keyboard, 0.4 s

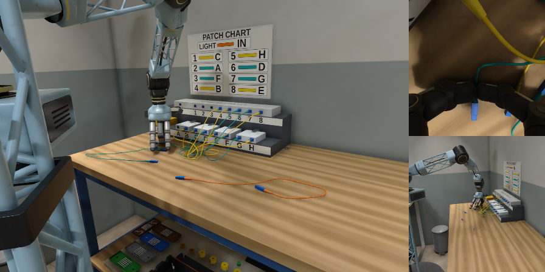R -203 340 1086, 0 100 -4, 11 -4 -99, 0, tips 0 -13 158, 30 124 157, 0 8 161, -30 125 157. Base. Camera 347, -1 28 96, 100 4 0

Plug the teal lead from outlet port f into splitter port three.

> a5 r3 w13 e14 thumb 0 5 -2 index 0 -12 9 middle 0 -6 -4 ring 0 -13 10
